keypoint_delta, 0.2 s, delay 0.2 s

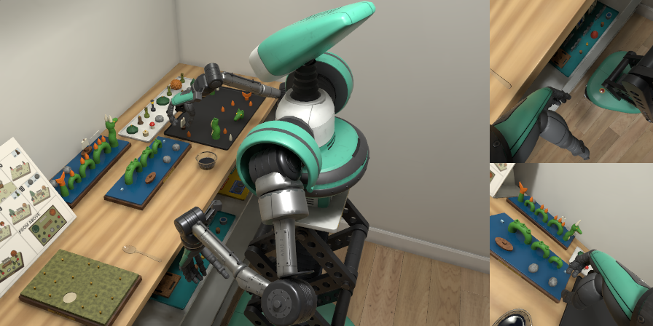R -209 896 1361, -6 100 0, -97 -6 25, 32, tips 15 23 124, 23 70 126, 6 70 125, -10 40 66, -21 39 60. L -79 1062 845, 54 78 -31, 60 -61 -51, 96, tips 15 12 123, 21 -106 124, 4 -106 125, -13 -107 122, -28 -104 102. Base. Camera 1035, 1 62 79, 100 -1 0

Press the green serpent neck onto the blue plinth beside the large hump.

R570512572504499504503500499t500500500i500500500m500500500r500500500l500500499 L500500500500500500500500500 B500500500
